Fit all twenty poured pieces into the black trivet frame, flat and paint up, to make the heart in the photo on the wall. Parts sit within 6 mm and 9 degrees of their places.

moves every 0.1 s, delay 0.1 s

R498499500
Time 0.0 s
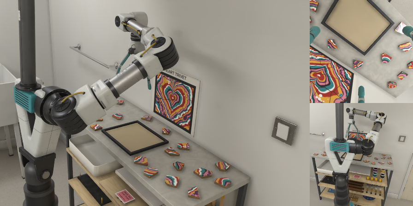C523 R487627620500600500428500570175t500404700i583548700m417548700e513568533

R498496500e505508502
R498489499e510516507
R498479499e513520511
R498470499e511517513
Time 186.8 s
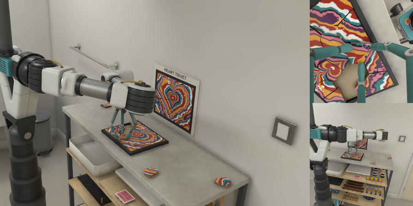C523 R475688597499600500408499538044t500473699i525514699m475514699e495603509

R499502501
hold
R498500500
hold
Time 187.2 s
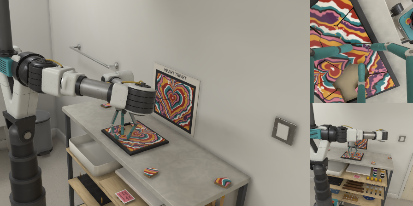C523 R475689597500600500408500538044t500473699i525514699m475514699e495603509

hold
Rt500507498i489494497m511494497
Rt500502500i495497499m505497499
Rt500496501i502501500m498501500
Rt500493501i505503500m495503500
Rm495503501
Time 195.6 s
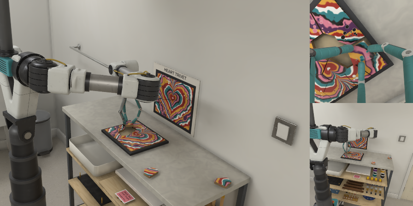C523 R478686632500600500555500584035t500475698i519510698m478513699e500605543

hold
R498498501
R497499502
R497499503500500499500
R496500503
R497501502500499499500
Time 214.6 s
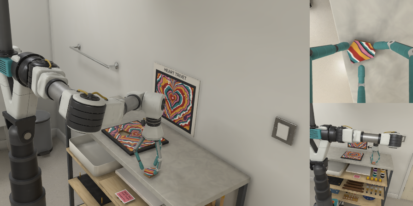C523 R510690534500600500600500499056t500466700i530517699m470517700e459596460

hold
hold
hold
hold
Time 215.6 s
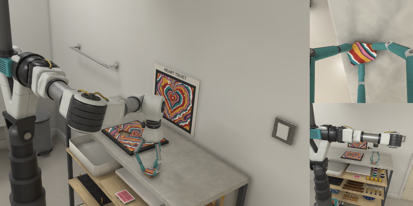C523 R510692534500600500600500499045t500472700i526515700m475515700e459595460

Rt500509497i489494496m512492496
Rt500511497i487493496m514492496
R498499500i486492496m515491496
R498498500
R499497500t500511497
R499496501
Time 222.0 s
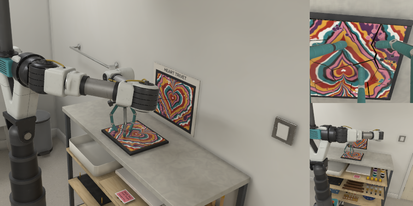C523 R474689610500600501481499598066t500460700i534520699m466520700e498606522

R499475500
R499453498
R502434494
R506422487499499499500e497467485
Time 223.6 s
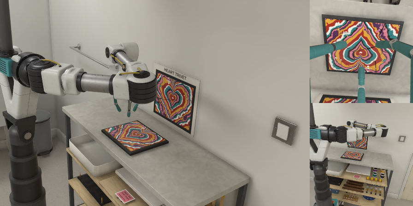C523 R479658602500600500480500598066t500460700i534520699m466520700e496593512

hold
hold
hold
hold
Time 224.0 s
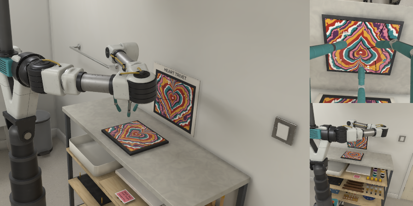C523 R479658602500600500480500598066t500460700i534520699m466520700e496593512

done
